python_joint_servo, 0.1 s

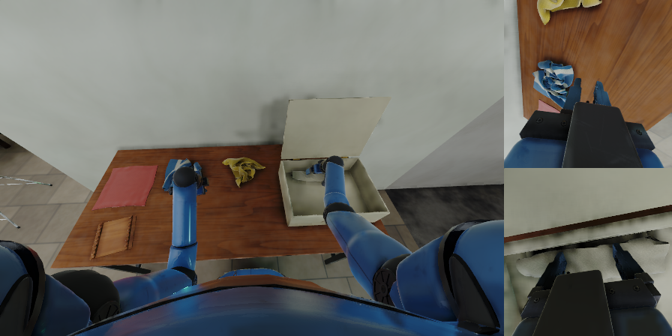R joints 22 33 49 11 -59 -26, 672 -411 48, 42 1 -91, 1 -100 -1, 90. L joints -1 3 119 0 -101 -79, 509 208 192, 37 0 -93, -91 -17 -37, 27. Torso joints 756. Base. Camera 104 -3 874, 60 -2 -80, -4 -100 0
right.servo_j([0.379, 0.570, 0.847, 0.199, -1.022, -0.458])
right.gripper.move(0.090)
left.servo_j([-0.021, 0.057, 2.080, -0.006, -1.755, -1.379])
left.gripper.move(0.027)
torso.move(0.756)
base.move(0.000, 0.000, 0.000)

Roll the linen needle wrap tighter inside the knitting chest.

right.servo_j([0.378, 0.579, 0.833, 0.187, -1.040, -0.451])
